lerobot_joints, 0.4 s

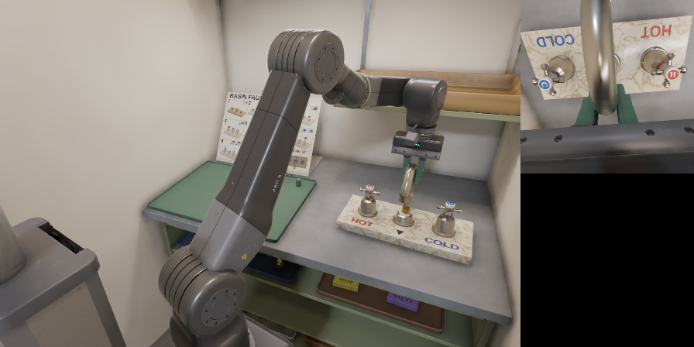R joints 14 44 57 0 79 -19, 635 -211 170, 0 0 -100, -8 100 0, 20. Torso joints 438. Camera -201 -345 609, 70 53 -47, 58 -81 -6
{"j1.pos": 14.0, "j2.pos": 43.9, "j3.pos": 57.3, "j4.pos": -0.2, "j5.pos": 78.5, "j6.pos": -18.7, "grip.pos": 18, "t1.pos": 438.2}

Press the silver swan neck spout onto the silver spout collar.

{"j1.pos": 14.0, "j2.pos": 44.2, "j3.pos": 57.4, "j4.pos": 0.0, "j5.pos": 78.3, "j6.pos": -18.8, "grip.pos": 7, "t1.pos": 438.2}
